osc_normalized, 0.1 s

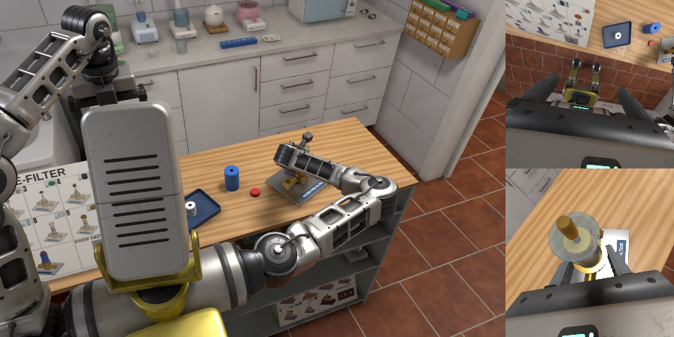R 473 -507 78, 44 -51 -74, -75 -66 0, 58. L 341 13 464, 0 0 -100, 0 -100 0, 110. Base. Camera -332 -29 931, 68 -26 -68, -35 -94 1

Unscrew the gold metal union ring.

[0.000, -0.003, 0.000, 0.000, -0.001, 0.241, 0.06, 0.000, 0.000, 0.000, 0.000, 0.000, 0.000, -1.00, 0.000, 0.000, 0.000]
